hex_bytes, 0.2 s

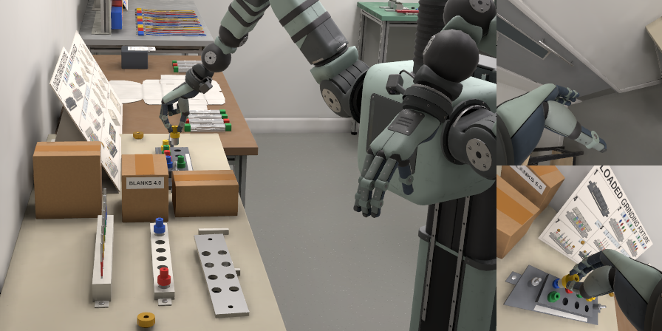R -155 580 1920, 1 100 0, -98 1 20, 7, tips 13 29 105, 20 48 106, 5 49 105, -9 36 49. L 195 388 1009, 0 100 1, 72 -1 69, 81, tips 13 10 103, 18 -89 104, 3 -89 105, -11 -90 102. Base. Camera 718, 1 33 94, 100 -4 0

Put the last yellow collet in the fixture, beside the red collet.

6118418FD80C8078B0FFF80080080080080080080080080080080080080480A7FA800800800000800800800800800800800800800800800800800800800
